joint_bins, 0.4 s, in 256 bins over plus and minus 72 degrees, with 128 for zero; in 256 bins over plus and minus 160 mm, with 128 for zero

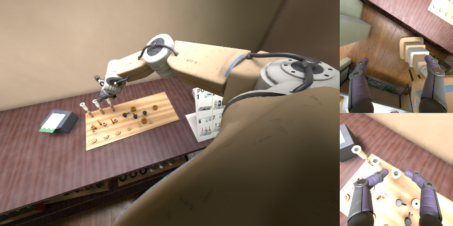R joints 82 10 -120 48 -29 -14 -139, 663 -195 940, 67 4 -74, 6 -100 0, 36, tips 0 -27 146, 0 26 146. L joints 155 29 -132 97 -84 52 -131, 355 313 1280, 0 0 -100, 0 -100 0, 126, tips 0 75 146, 0 -74 147. Torso joints 607. Base. Head -48 53. Camera 67 -54 1468, 40 -45 -80, -74 -67 0

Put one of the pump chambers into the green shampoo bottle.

124 125 127 122 131 129 127 45 128 134 127 128 120 126 128 128 128 128 128 128 128 255 128 128 128 128 128 128 128 128 128 128 128 128
